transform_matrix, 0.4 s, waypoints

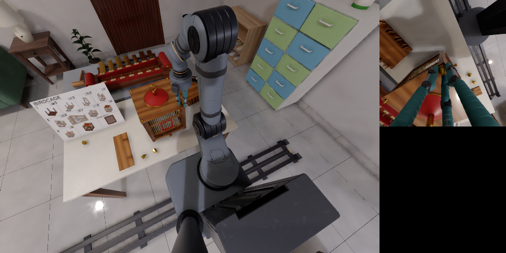R 463 -22 287, 0 0 -100, -97 -23 0, 24. Base. Camera 0 141 873, 45 -20 -87, -41 -91 0
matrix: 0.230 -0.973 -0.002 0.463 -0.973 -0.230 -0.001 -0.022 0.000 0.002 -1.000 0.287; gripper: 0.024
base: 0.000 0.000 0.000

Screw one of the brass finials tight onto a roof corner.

matrix: -0.632 -0.775 -0.003 0.463 -0.775 0.632 0.001 -0.021 0.001 0.003 -1.000 0.287; gripper: 0.014
